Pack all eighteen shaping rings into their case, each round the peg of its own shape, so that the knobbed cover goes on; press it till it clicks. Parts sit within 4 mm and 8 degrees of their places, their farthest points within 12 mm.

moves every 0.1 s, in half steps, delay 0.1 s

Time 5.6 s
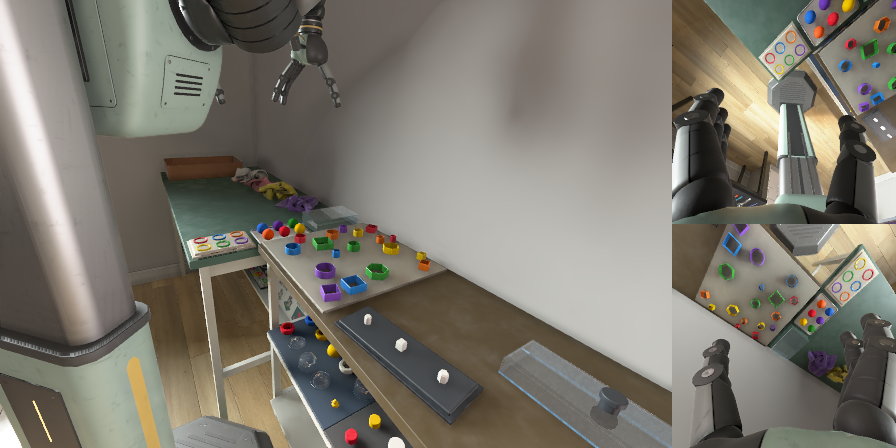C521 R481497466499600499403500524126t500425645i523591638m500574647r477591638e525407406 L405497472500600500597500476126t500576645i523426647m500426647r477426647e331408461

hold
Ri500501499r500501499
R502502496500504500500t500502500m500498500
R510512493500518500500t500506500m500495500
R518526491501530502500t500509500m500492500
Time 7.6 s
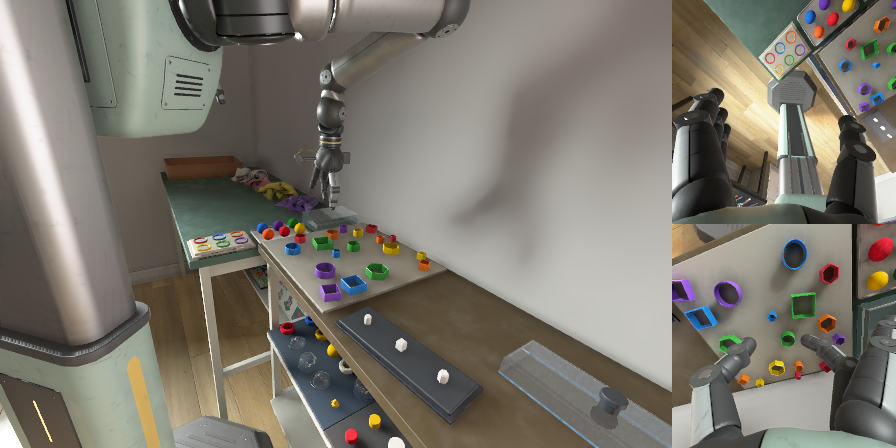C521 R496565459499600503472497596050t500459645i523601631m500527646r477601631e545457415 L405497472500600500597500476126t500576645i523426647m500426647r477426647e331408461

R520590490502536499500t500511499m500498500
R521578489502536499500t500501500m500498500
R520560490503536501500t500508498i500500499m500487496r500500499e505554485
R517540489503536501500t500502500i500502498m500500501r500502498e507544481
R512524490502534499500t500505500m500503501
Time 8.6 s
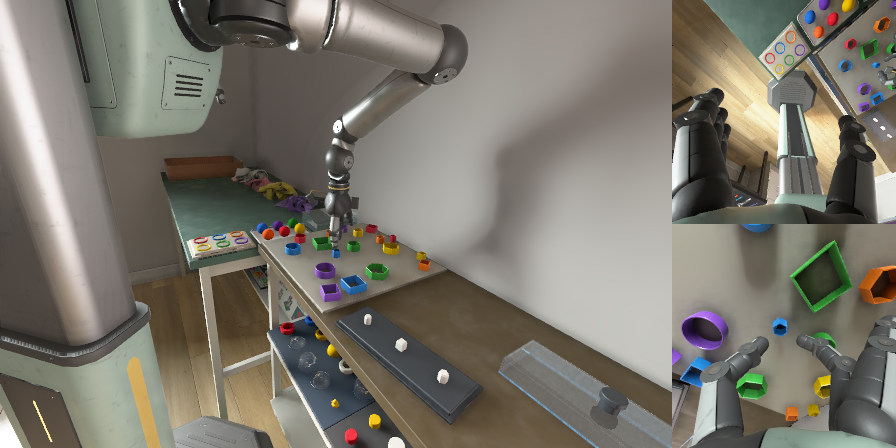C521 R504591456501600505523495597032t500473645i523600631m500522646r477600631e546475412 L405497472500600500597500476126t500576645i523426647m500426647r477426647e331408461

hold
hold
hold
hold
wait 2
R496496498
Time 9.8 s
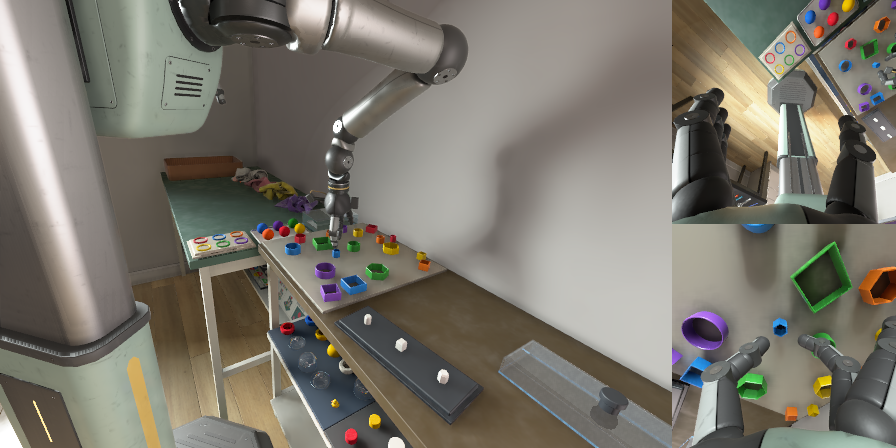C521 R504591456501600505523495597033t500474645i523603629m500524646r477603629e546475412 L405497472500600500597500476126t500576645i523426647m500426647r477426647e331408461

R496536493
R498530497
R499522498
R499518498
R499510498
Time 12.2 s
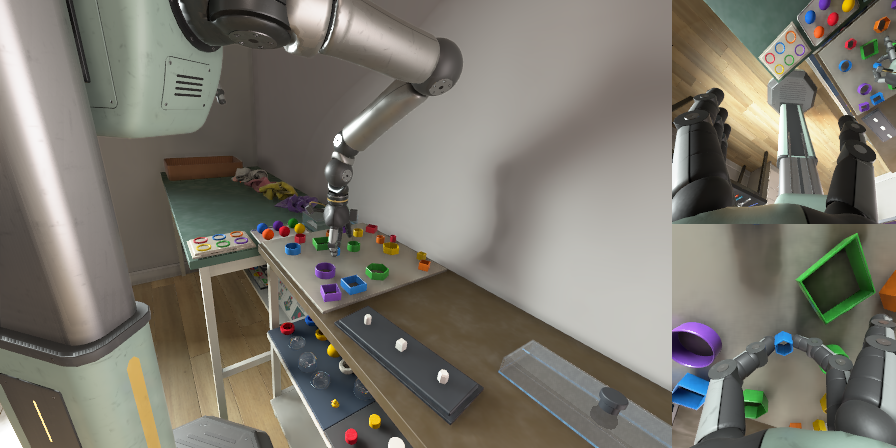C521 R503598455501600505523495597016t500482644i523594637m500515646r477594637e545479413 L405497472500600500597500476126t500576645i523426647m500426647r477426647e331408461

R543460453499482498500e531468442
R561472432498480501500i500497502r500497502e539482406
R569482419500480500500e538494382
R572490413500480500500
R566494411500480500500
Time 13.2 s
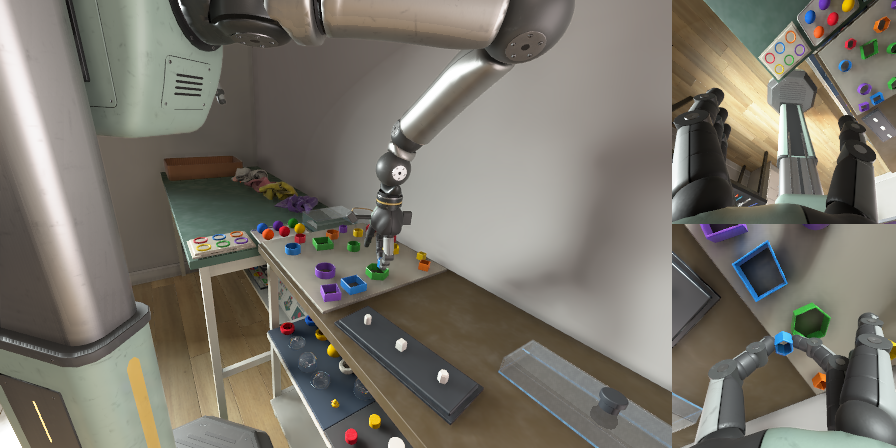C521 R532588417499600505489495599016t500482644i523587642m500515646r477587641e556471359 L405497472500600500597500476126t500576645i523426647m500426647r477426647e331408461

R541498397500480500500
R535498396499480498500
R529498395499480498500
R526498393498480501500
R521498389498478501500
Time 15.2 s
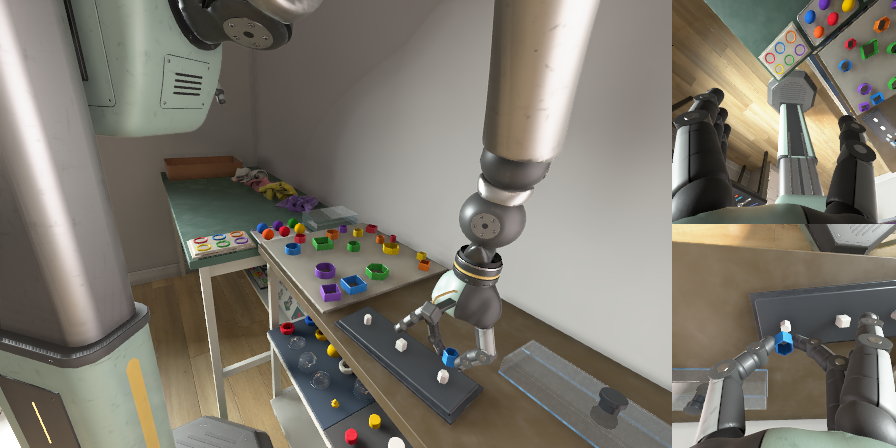C521 R547589344496600504437495578016t500482644i523587642m500515646r477587641e529452309 L405497472500600500597500476126t500576645i523426647m500426647r477426647e331408461

R494512502
R491522504498500501500
R493520504
R497512502
R497510499
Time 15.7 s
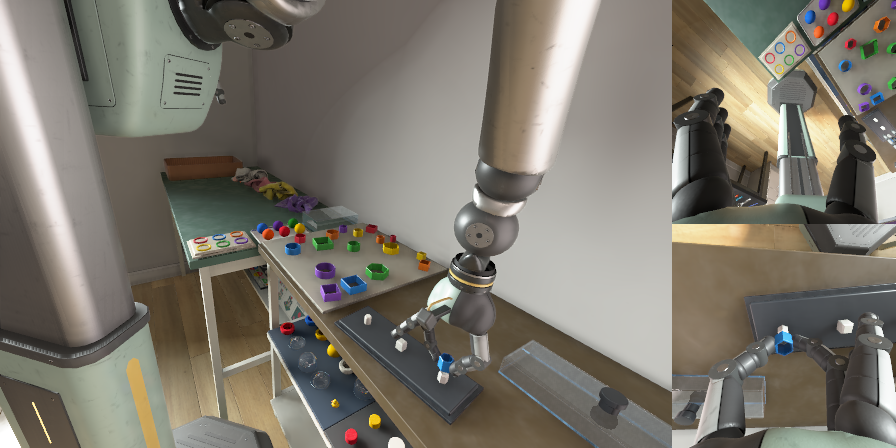C521 R547593345496600503437495578016t500482644i523587642m500515646r477587641e531455311 L405497472500600500597500476126t500576645i523426647m500426647r477426647e331408461

R498512497
R499516498
R499520498e504522502
R497522499e504520502
R499520498
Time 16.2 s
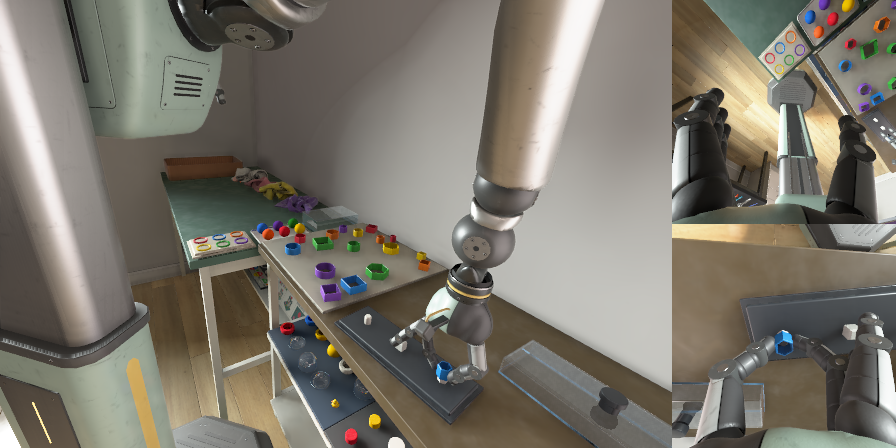C521 R547598345496600503437495578016t500482644i523587642m500515646r477587641e533458312 L405497472500600500597500476126t500576645i523426647m500426647r477426647e331408461

R499512498
R497504499
hold
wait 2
Rt500504499m500494498
R497500499t500499500m500499500
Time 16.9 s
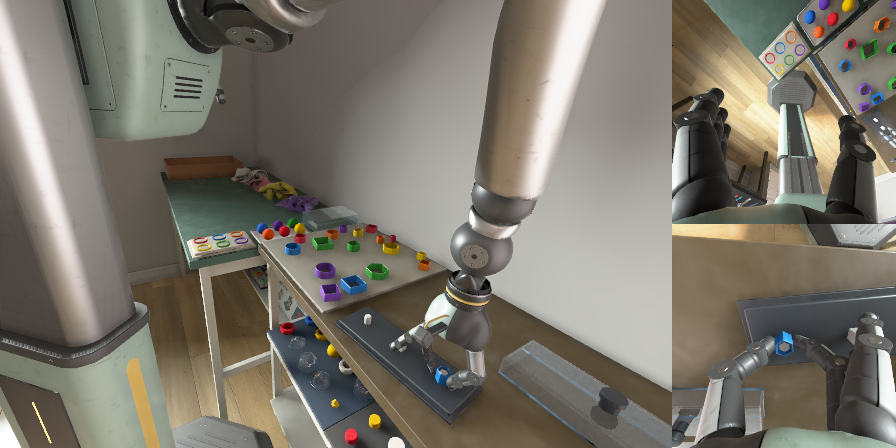C521 R547600345496600503438495578015t500482644i523587642m500515646r477587641e534460313 L405497472500600500597500476126t500576645i523426647m500426647r477426647e331408460

Rm500501500
Rt500499500
Rt500499500m500501500
R497496499m500501500
R497480499t500494500i500501499m500505500r500501499
R497464502t500490500i500508494m500509500r500508494
R497456521500502500500i500512491m500509500r500512491
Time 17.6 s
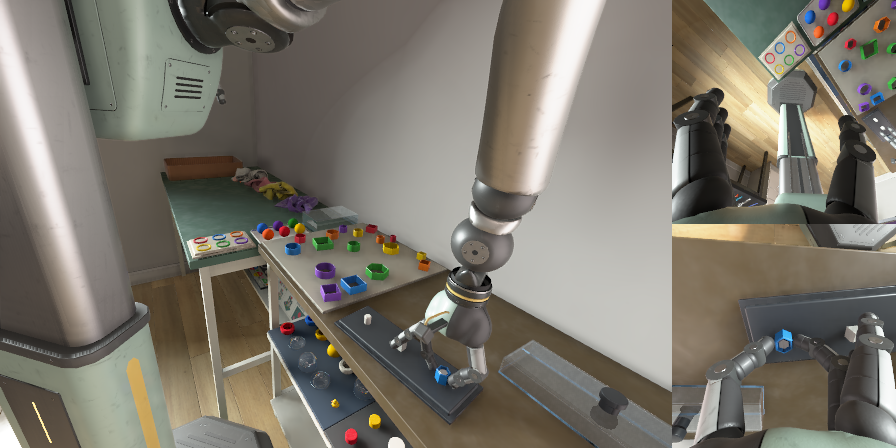C521 R547598345496600503437495578024t500478644i523587641m500520646r477587641e533459312 L405497472500600500597500476126t500576645i523426647m500426647r477426647e331408460

R496458545
R495468573500502500500i500509493r500509493
R495478594i500506495r500506495e529518529
R492486605502502499500
R491492606i500502498
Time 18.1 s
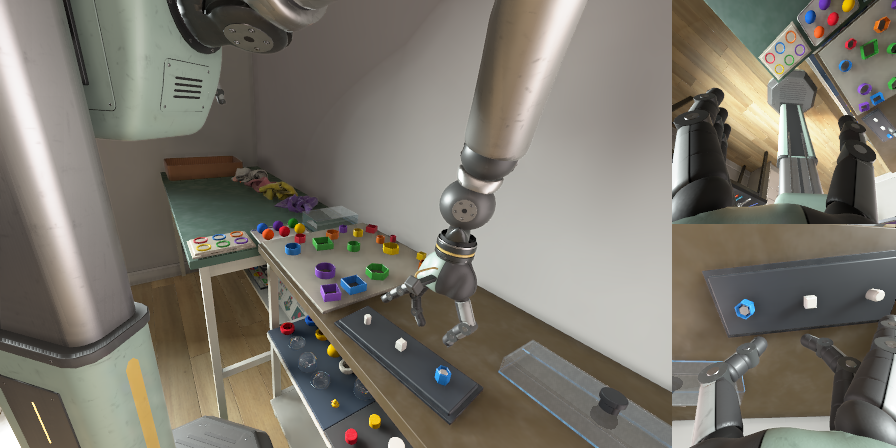C521 R546589363496600503439495579039t500471644i523601631m500527646r477601631e535457315 L405497472500600500597500476126t500576645i523426647m500426647r477426647e331408460

R488496606500502500500r500501499
R486498607i500501499
R484498604
R484498604502502499500
R482498605
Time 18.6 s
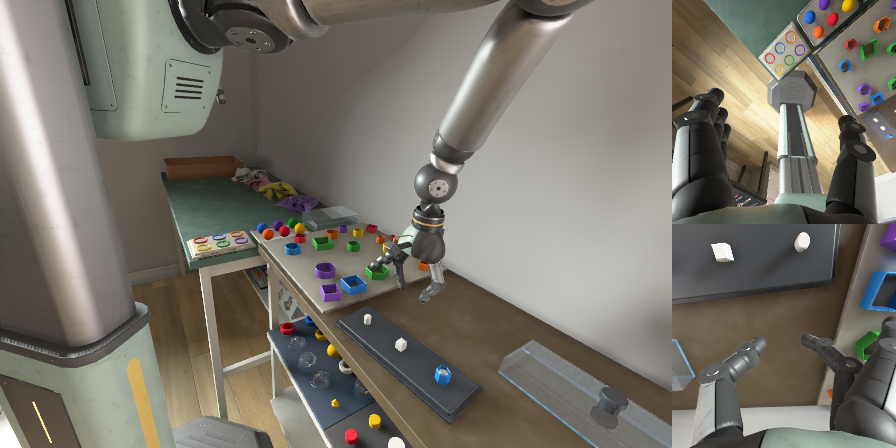C521 R543589392496600503440495580039t500471644i523602629m500527646r477602629e548465333 L405497472500600500597500476126t500576645i523426647m500426647r477426647e331408460

R479498604500502500500
R477498603500502500500
R477500603e523518605
R474498603e514514610
R474498603502502499500e507510610
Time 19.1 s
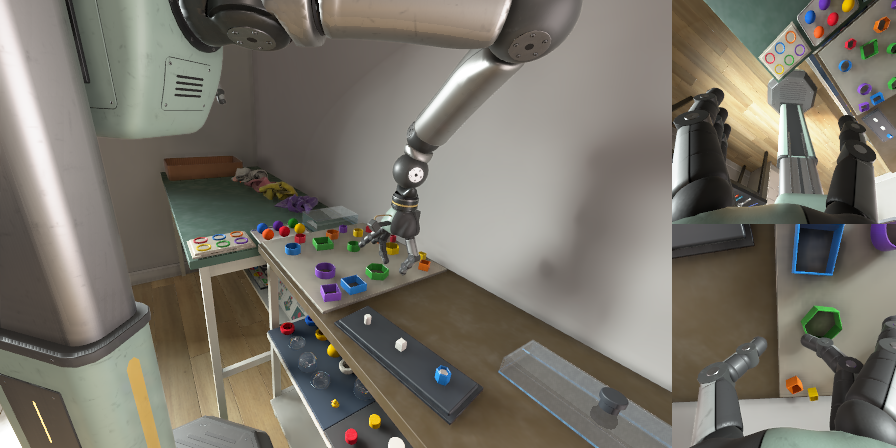C521 R538589420496600503441495581039t500471644i523602629m500527646r477602629e556471358 L405497472500600500597500476126t500576645i523426647m500426647r477426647e331408460

R473498601e500512603
R471496602500502500500e494510604
R469498599500502500500
R466498601
R465498599500502500500
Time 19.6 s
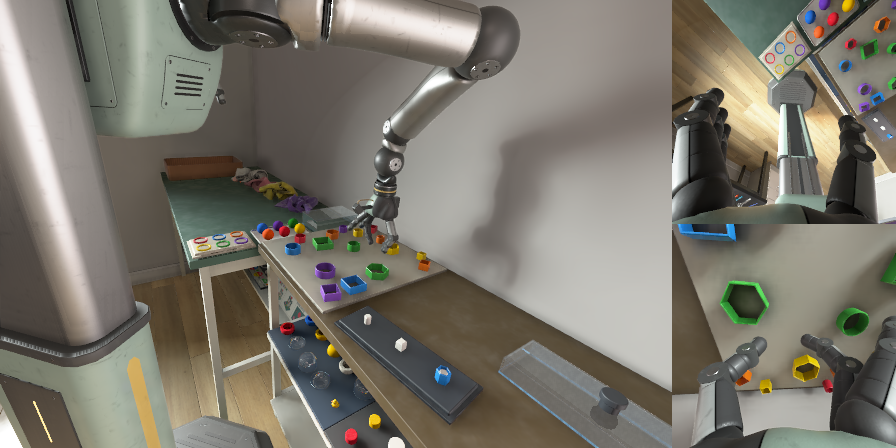C521 R531589448497600503443495582039t500471644i523602629m500527646r477602629e555474387 L405497472500600500597500476126t500576645i523426647m500426647r477426647e331408461

R463498598
R462498599502502499500
R462498596
R461498597502502499500e449508593
R458498594
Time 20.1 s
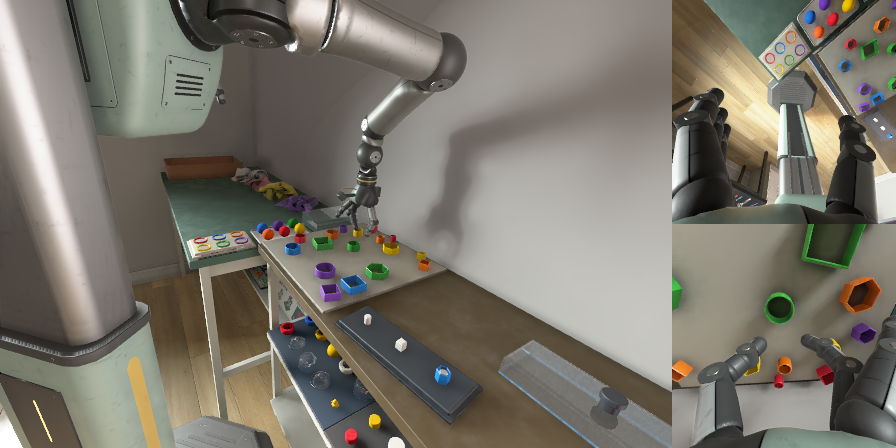C521 R523589473497600503444496583039t500471644i523602629m500527646r477602629e546478412 L405497472500600500597500476126t500576645i523426647m500426647r477426647e331408461

R455498596500502500500
R457502592
R461506580
R468508564502502499500
R478512540
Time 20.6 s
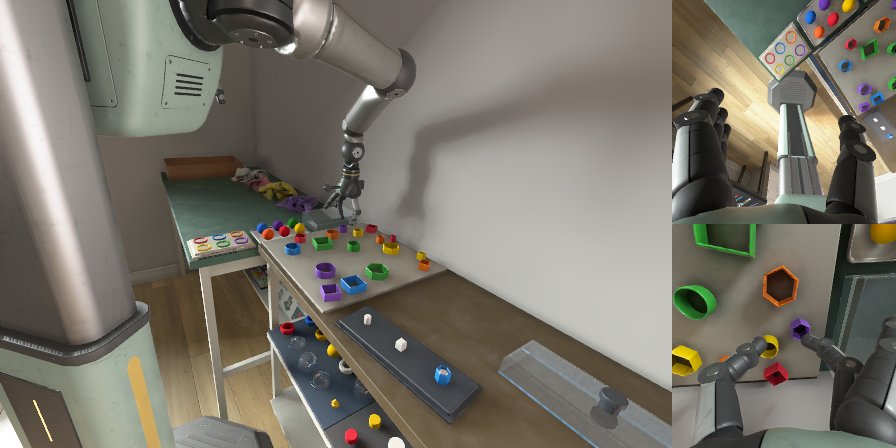C521 R511591500497600503445496583039t500471644i523602629m500527646r477602629e529481434 L404497472500600500597500476126t500576645i523426647m500426647r477426647e331408461

R487516520502502499500
R494512506
hold
hold
hold
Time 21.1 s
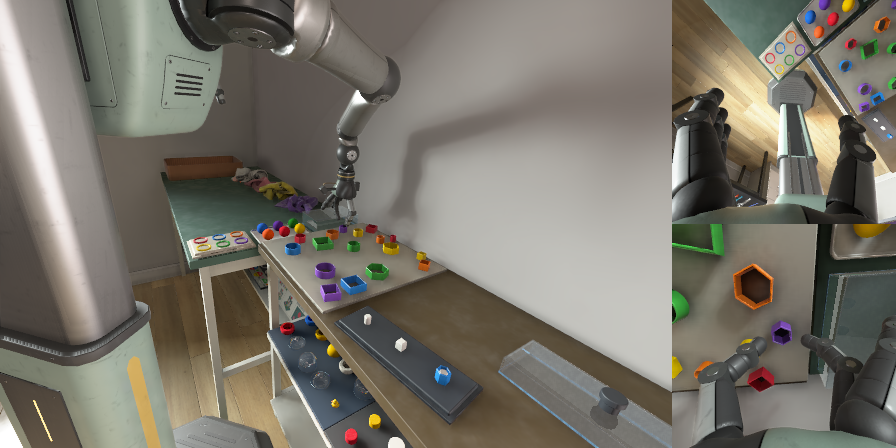C521 R509593505498600503446496584039t500471644i523602629m500527646r477602629e522484439 L404497472500600500597500476126t500576645i523426647m500426647r477426647e331408461

hold
R499498498
hold
R503506498499498498500
R506514498
R503520498
R501524497
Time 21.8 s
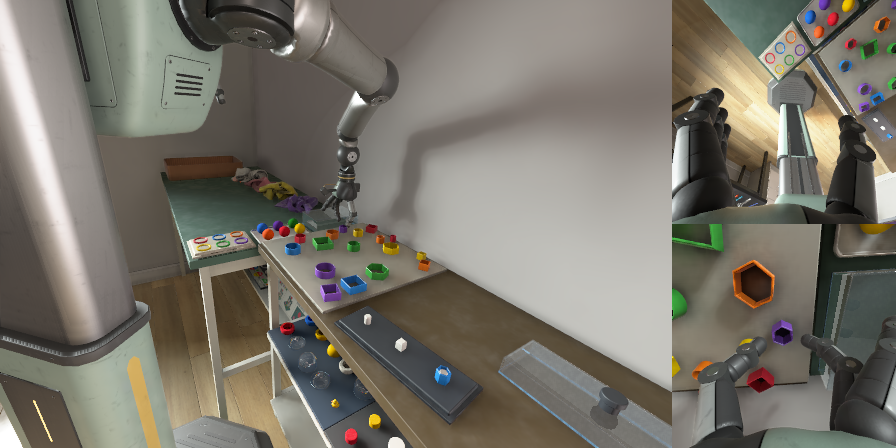C521 R510595505498600503445497584039t500471644i523602629m500527646r477602629e521485440 L404497472500600500597500476126t500576645i523426647m500426647r477426647e331408461

R498524497
R499518498
R501510497
hold
hold
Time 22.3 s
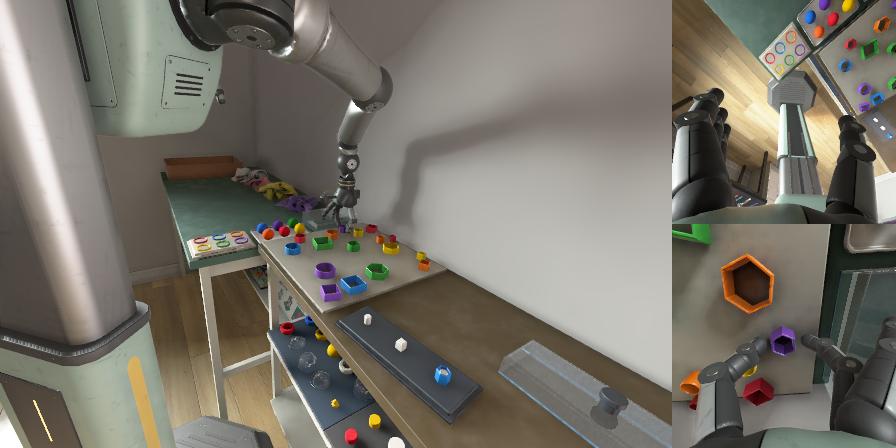C521 R510601505498600503445497584039t500471644i523602629m500527646r477602629e518489440 L404497472500600500597500476126t500576645i523426647m500426647r477426647e331408461

R498498497
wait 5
R499498496
hold
hold
hold
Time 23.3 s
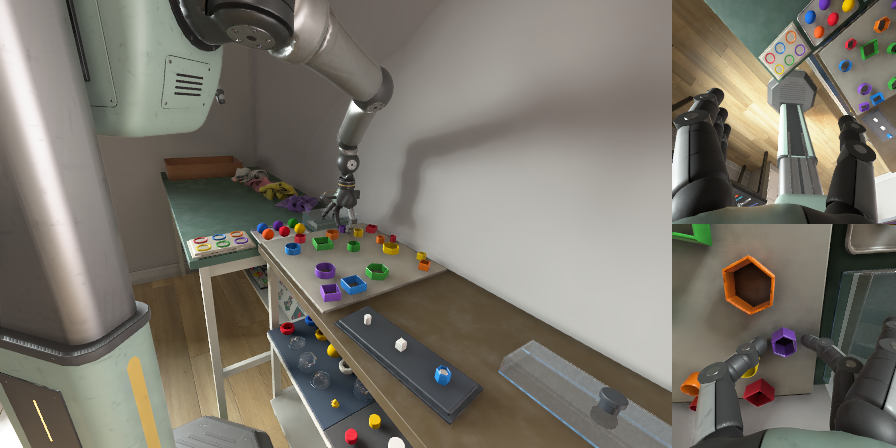C521 R510601505498600503445496584039t500471644i523603629m500527646r477602629e518489440 L404497472500600500597500476126t500576645i523426647m500426647r477426647e331408461

Rt500502500m500497500
Rt500506500m500493500
Rt500509500m500494500
Rt500506501m500495500
Rm500495500
Rm500499500
Rt500503499i500499501m500495499r500499501
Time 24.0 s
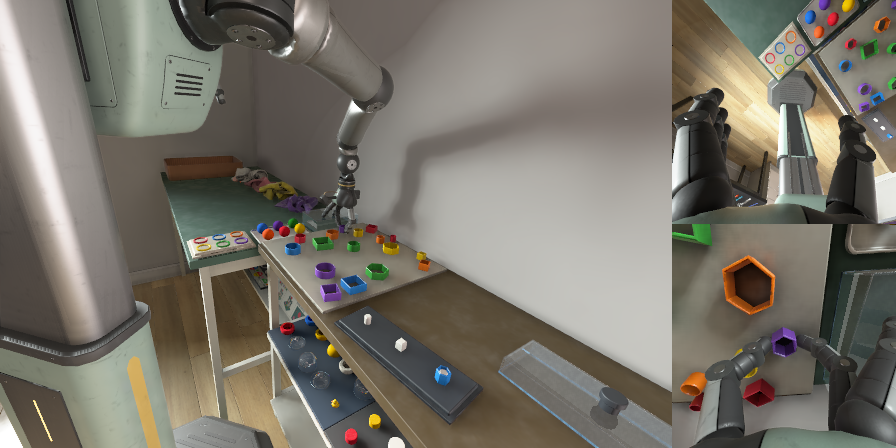C521 R510601505498600503445497584026t500477645i523603629m500521647r477603629e518489440 L404497472500600500597500476126t500576645i523426647m500426647r477426647e331408461

Rt500506498i500495504m500491497r500494505
Rt500508497i500494505m500487496
Ri500494505r500494505
R501490497t500509497i500494505m500488496r500494505
R501472497i500494505m500488496r500494505
R506458487i500494505r500494505e520472494
R513452468500498500500i500493505r500493505e540462481
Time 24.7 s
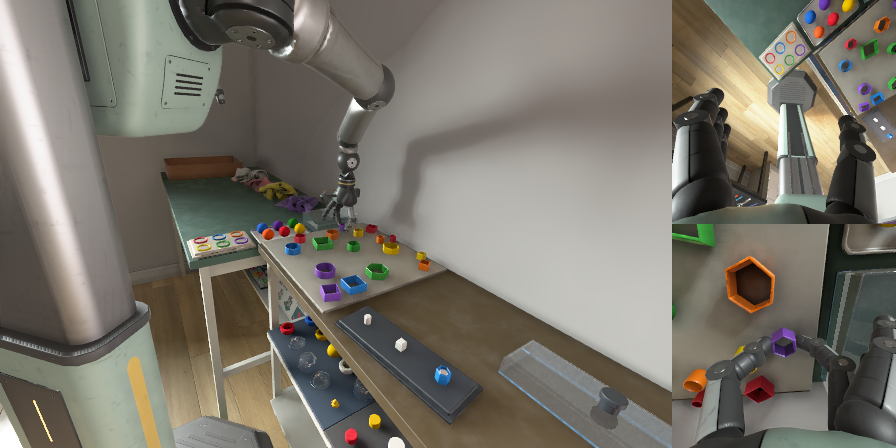C521 R510598505498600503445496584022t500479644i523596635m500519646r477596635e520487440 L404497472500600500597500476126t500576645i523426647m500426647r477426647e331408461

R523458444
R534468420i500493504
R542480406500498500500i500494504r500496503
R541488402i500494504r500496503
R538494401498498501500
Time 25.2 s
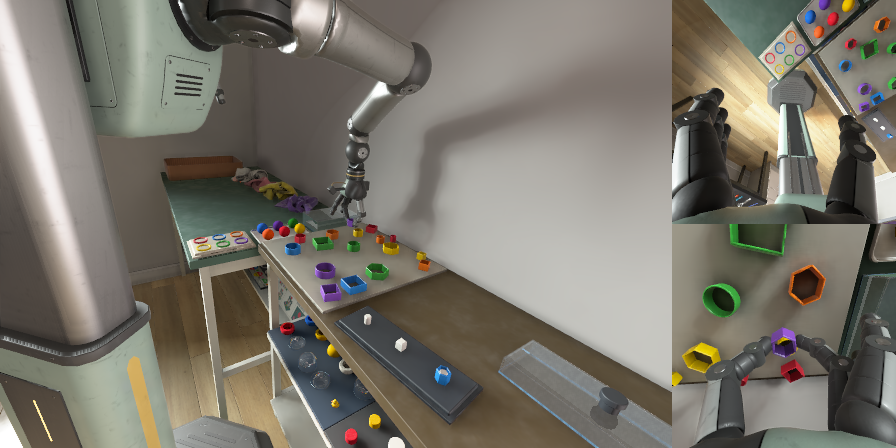C521 R517589489498600503444496583022t500479644i523587641m500519646r477589640e537479426 L404497472500600500597500476126t500576645i523426647m500426647r477426647e331408461

R535498401498498501500i500498501r500501499
R534498399e542486422
R534498399500498500500
R533498400
R532498396i500499500
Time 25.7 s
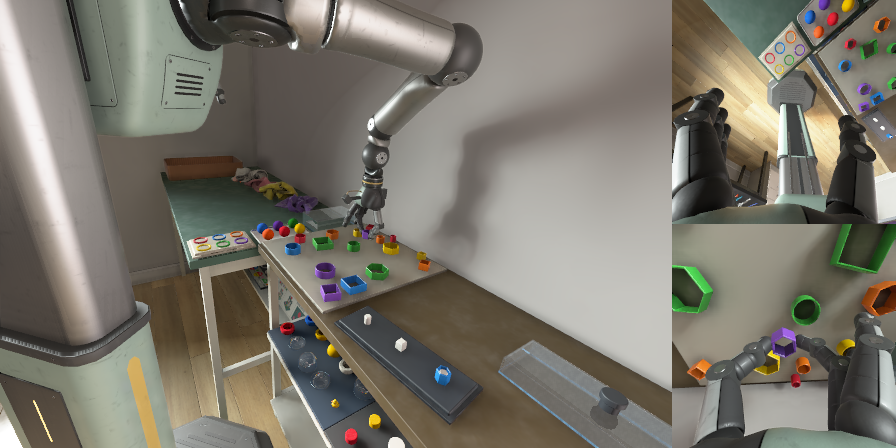C521 R527589462498600503443496582022t500479644i523583643m500519646r477585643e551475402 L405497472500600500597500476126t500576645i523426647m500426647r477426647e331408461

R529498398499498498500
R528498396
R524498398498498501500i500497501
R523498397
R522498395500498500500i500496502
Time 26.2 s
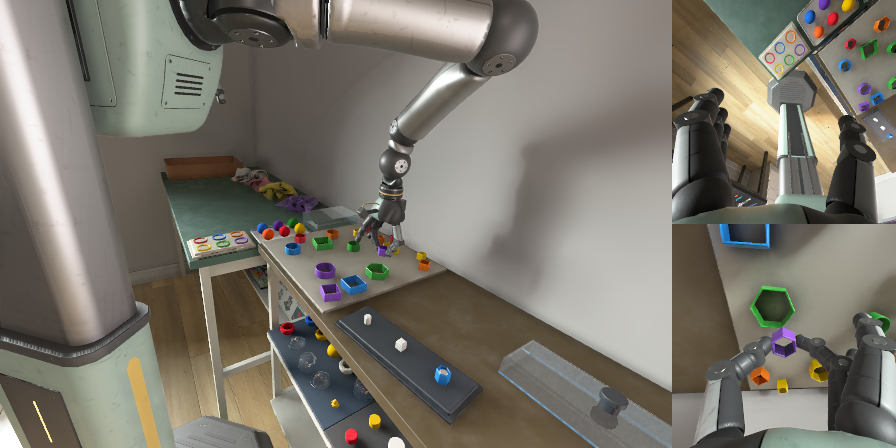C521 R535588434498600503442496581022t500479644i523581644m500519646r477584643e556473375 L405497472500600500597500476126t500576645i523426647m500426647r477426647e331408461

R522498395
R521498396499498498500
R518498395e478484404
R517498394500498500500e471484400
R514498393e464482404
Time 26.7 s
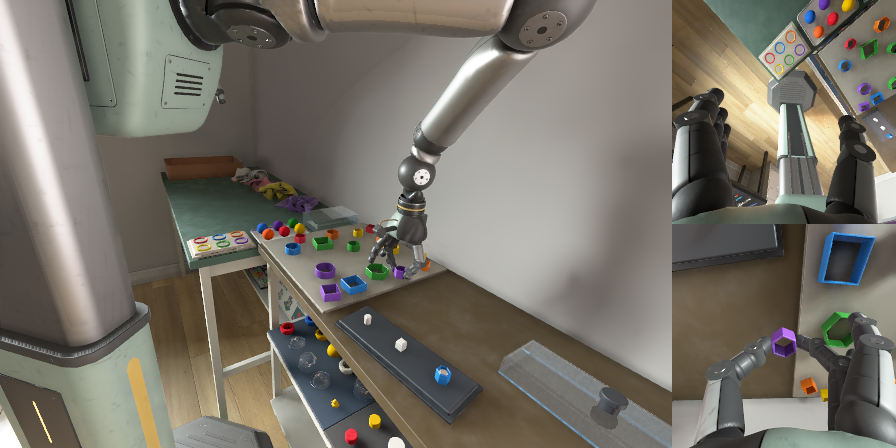C521 R541588406498600503440497580022t500479644i523578645m500519646r477584643e553469348 L405497472500600500597500476126t500576645i523426647m500426647r477426647e331408461

R514498393500498500500e463476414
R511498393e459476419
R510498391e455474427
R508498395500498500500e452470431
R507498393e451472436
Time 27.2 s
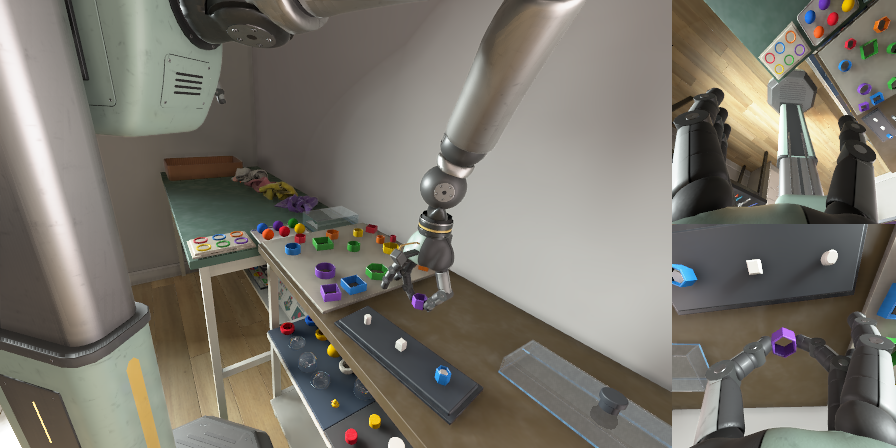C521 R545589377497600503439496579022t500479644i523578645m500519646r477584643e542462324 L405497472500600500597500476126t500576645i523426647m500426647r477426647e331408461

R505498394500498500500e453468447
R504502400e458474458
R503500412499498498500e464478466
R500502438e473488477
R498506463500498500500
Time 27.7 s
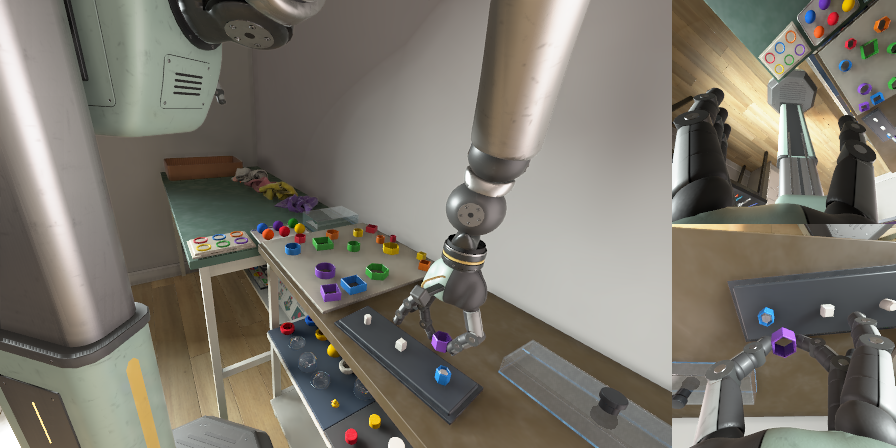C521 R547589350498600503438496578022t500479644i523577645m500519646r477584643e530455310 L405497472500600500597500476126t500576645i523426647m500426647r477426647e331408461

R500508481
R499504491
R498502497
hold
hold
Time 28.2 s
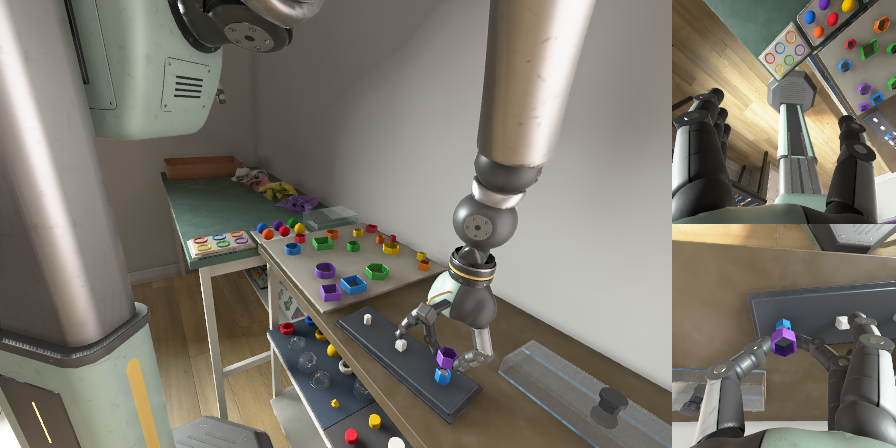C521 R547590345498600503437496578022t500479644i523577645m500519646r477584643e528455308 L405497472500600500597500476126t500576645i523426647m500426647r477426647e331408461

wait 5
R497500499
hold
hold
R497498499
hold
R497500499
R497508499
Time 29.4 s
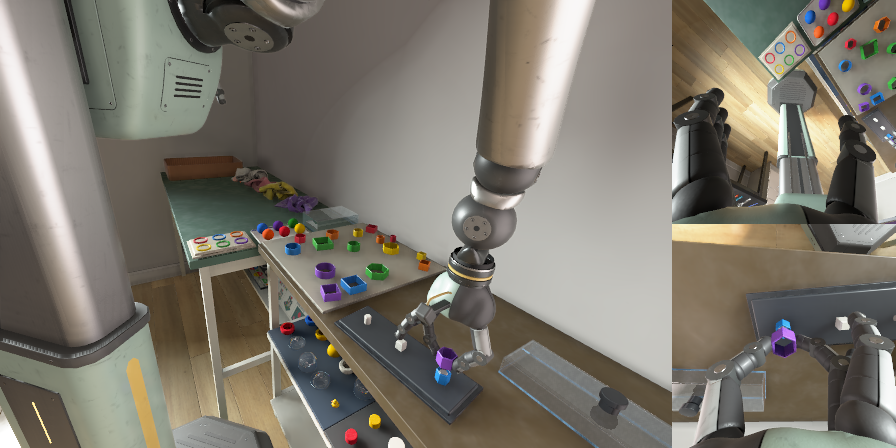C521 R547591345498600503437496578022t500479644i523577645m500519646r477584643e528455308 L405497472500600500597500476126t500576645i523426647m500426647r477426647e331408461

R497518499
R497520499
R499516498
R499518498
R499520498
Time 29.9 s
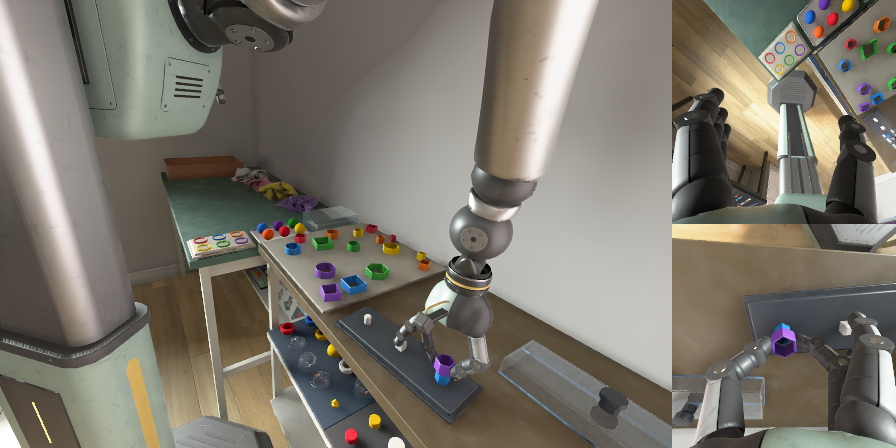C521 R547595345497600503437496578022t500479644i523577645m500519646r477584643e530457310 L405497472500600500597500476126t500576645i523426647m500426647r477426647e331408461

R499520498
R499520498e504518502
R496512498e503514501 Le502496503
R496504498501502502500
hold
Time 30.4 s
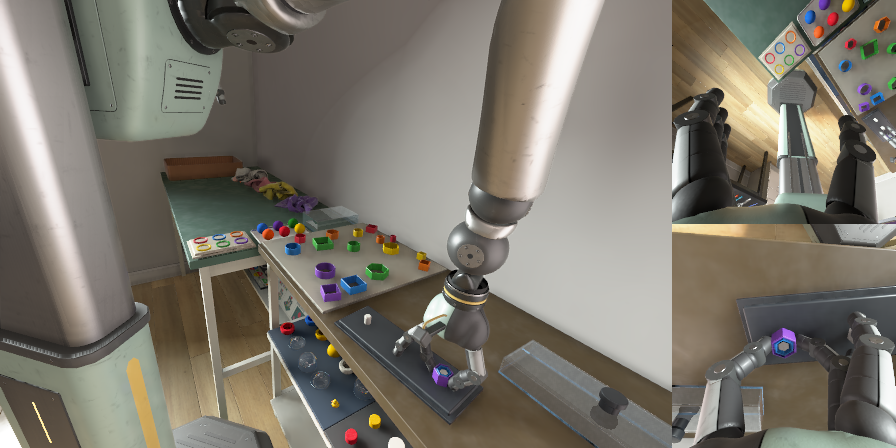C521 R547600345498600503437496578022t500479644i523577645m500519646r477584643e532461311 L405497472500600500597500476126t500576645i523426647m500426647r477426647e331408461

R499500498500500500500
hold
hold
Rt500504499m500493498r500502499
R497498499t500501500m500499500r500501500
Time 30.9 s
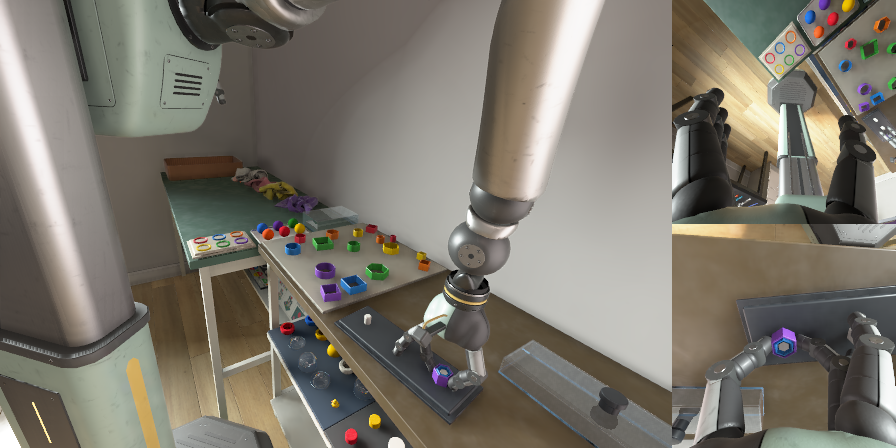C521 R547600345497600503438496578022t500479644i523577645m500519646r477584643e533461311 L405497472500600500597500476126t500576645i523426647m500426647r477426647e331408461

Rt500499500m500501500
Rt500499500
Rt500499500m500501500r500499500
R497496499t500498500i500502499m500501500r500501500
R497480499t500494500i500506497m500505500r500503498
R498464504t500491500i500514492m500509500r500511493
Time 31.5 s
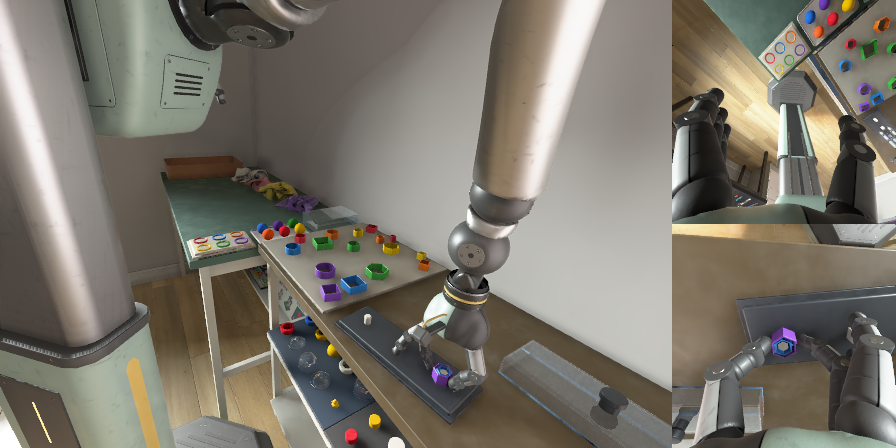C521 R547600346497600503438496578027t500477645i523578645m500521646r477584643e532461311 L405497472500600500597500476126t500576645i523426647m500426647r477426647e331408461

R498456523500502500500t500492500i500516490m500509500r500511492
R497458550500504500500t500494500i500513491m500506500r500510493
R498468578i500511492r500505496e521504522
R496478600500504500500i500508494r500505496e535518535
R493488610500504500500r500504497e543530548
